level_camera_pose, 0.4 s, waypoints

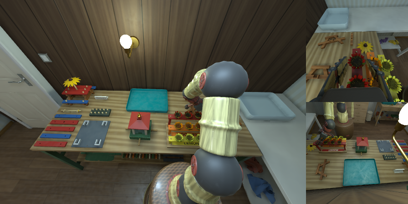R 411 708 517, 67 74 -2, -2 -2 -100, 65. Base. Camera 927, 0 74 67, 100 0 0
R603677379567574498498498400065 B500500500

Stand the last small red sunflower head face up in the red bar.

R587661375555583498499498400080
